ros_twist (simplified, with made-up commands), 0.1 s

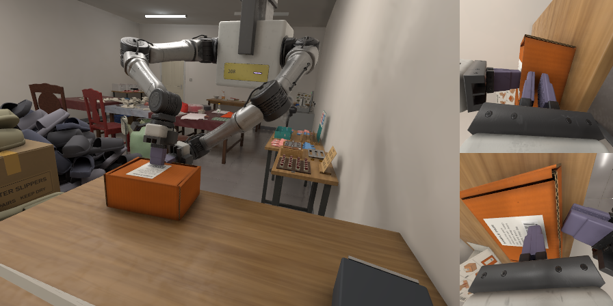R 589 -57 106, 29 6 -96, -94 -19 -29, 0. L 538 -81 70, 98 -16 -15, -16 -3 -99, 10. Base. Camera 1099 397 351, -88 -38 -30, -42 90 8

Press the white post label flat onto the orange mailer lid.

right_twist: {linear: {x: 0.000, y: 0.000, z: 0.000}, angular: {x: 0.00, y: 0.00, z: 0.00}}
right_gripper: {position: 0.000}
left_twist: {linear: {x: 0.000, y: 0.000, z: 0.000}, angular: {x: 0.00, y: 0.00, z: 0.00}}
left_gripper: {position: 0.010}
cmd_vel: {linear: {x: 0.000, y: 0.000}, angular: {z: 0.00}}
